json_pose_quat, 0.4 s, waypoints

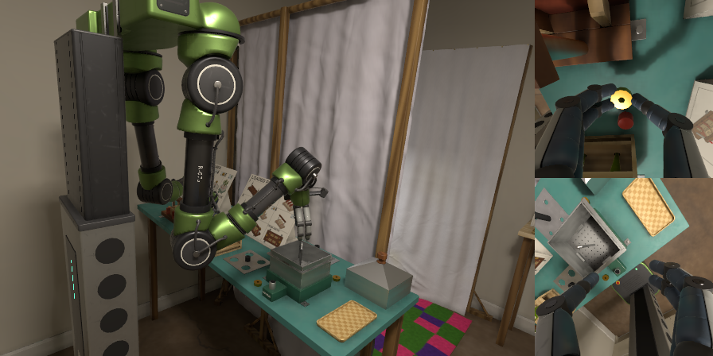R 391 -251 1072, 16 -2 -99, -57 -82 -8, 69, tips 0 -44 145, 12 43 147, -12 42 147. L 486 452 848, -3 1 -100, 98 -19 -3, 19, tips 0 18 144, 12 -18 146, -12 -19 146. Base. Camera -295 -846 1436, 65 72 -23, 75 -66 6
{"right": {"position": [0.391, -0.251, 1.072], "rotation": [0.015, -0.951, 0.300, -0.078], "gripper": 0.069, "thumb": [0.000, -0.044, 0.145], "index": [0.012, 0.043, 0.147], "middle": [-0.012, 0.042, 0.147]}, "left": {"position": [0.486, 0.452, 0.848], "rotation": [0.014, -0.772, -0.635, 0.008], "gripper": 0.019, "thumb": [0.000, 0.018, 0.144], "index": [0.012, -0.018, 0.146], "middle": [-0.012, -0.019, 0.146]}, "base": [0.000, 0.000, 0.000]}

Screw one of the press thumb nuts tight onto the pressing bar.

{"right": {"position": [0.390, -0.251, 1.072], "middle": [-0.012, 0.043, 0.147]}, "left": {"position": [0.467, 0.389, 0.958], "rotation": [0.007, -0.781, -0.625, 0.006], "gripper": 0.004, "thumb": [0.000, -0.001, 0.136], "index": [0.012, -0.002, 0.140], "middle": [-0.012, -0.002, 0.140]}}
